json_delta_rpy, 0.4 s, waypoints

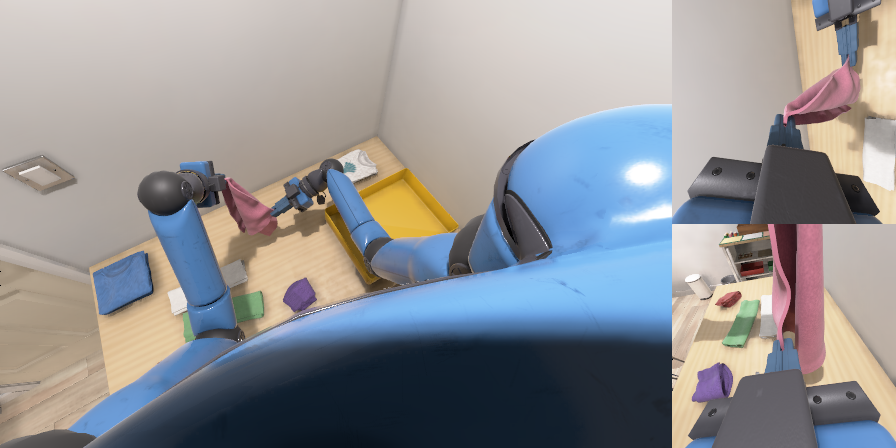R 534 -25 213, 1 90 -43, 100 2 6, 3. L 565 71 404, 63 -25 -74, -69 27 -67, 3. Base. Camera 87 -27 931, 40 -19 -89, -43 -90 0

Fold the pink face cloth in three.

{"right": {"position": {"x": 21.6, "y": -36.4, "z": 25.8}, "rotation": {"roll": -12.6, "pitch": -6.3, "yaw": -4.7}, "grip": 0.05}, "left": {"position": {"x": 14.9, "y": 6.9, "z": -0.7}, "rotation": {"roll": 0.4, "pitch": 0.8, "yaw": 5.2}, "grip": 0.05}, "base": {"forward": 0.0, "left": -0.2, "turn_left": 0.0}}
